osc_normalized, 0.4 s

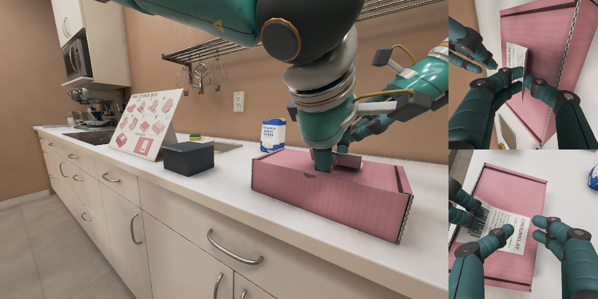R 599 4 1043, 13 66 -74, 98 3 19, 25, tips 0 -22 146, 12 20 147, -12 20 147. L 521 29 1016, 76 -18 -63, -61 13 -78, 0, tips 0 7 144, 12 -5 146, -12 -5 146. Base. Head 31 13. Camera 188 48 1088, 83 50 -23, 52 -86 0

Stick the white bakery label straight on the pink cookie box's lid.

[0.005, 0.004, -0.001, 0.000, 0.000, 0.000, 0.60, 0.000, 0.000, 0.000, 0.000, 0.000, 0.000, 0.000, 0.000, 0.000, 0.007, -0.003, 0.004, 0.000, 0.000, 0.000, 1.00, 0.000, 0.000, 0.000, 0.000, 0.000, 0.000, 0.000, 0.000, 0.000, 0.000, 0.000, 0.000, 0.000, 0.000]
